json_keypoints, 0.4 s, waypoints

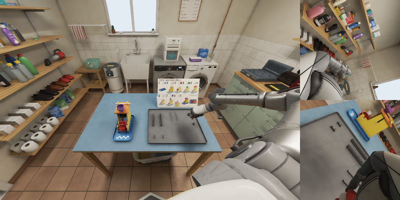R 456 -593 929, 28 -14 -95, 43 90 0, 8, tips 15 32 134, 17 65 136, 7 47 73, -11 44 64. L 507 350 1469, 69 -71 16, -72 -64 26, 104, tips 9 10 133, 25 -112 135, 6 -113 135, -11 -113 131. Base. Head -26 41. Camera 128 -38 1579, 68 -33 -65, -43 -90 0
{"right": {"points": [422.8, -577.0, 1043.5, 450.1, -606.2, 929.5, 462.3, -580.7, 929.4], "thumb": [15.5, 31.8, 133.8], "index": [16.9, 65.2, 135.6], "middle": [6.7, 47.2, 73.0], "ring": [-10.6, 44.2, 64.2]}, "left": {"points": [424.8, 434.9, 1450.2, 462.8, 310.3, 1485.5, 552.0, 389.8, 1453.5], "thumb": [8.8, 9.9, 133.1], "index": [24.9, -112.5, 134.8], "middle": [6.5, -112.5, 135.3], "ring": [-11.4, -113.2, 131.3]}, "base": [0.0, 0.0, 0.000], "head": [-0.448, 0.710]}

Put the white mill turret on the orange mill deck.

{"right": {"points": [469.9, -495.9, 1082.9, 499.1, -520.9, 968.8, 507.6, -502.9, 968.8], "thumb": [16.3, 39.2, 131.6], "index": [17.7, 57.4, 132.6], "middle": [6.8, 47.3, 68.9], "ring": [-10.6, 45.2, 61.2]}, "left": {"points": [425.9, 435.6, 1449.4, 463.9, 311.0, 1484.9, 553.1, 390.4, 1452.7]}, "head": [-0.445, 0.711]}
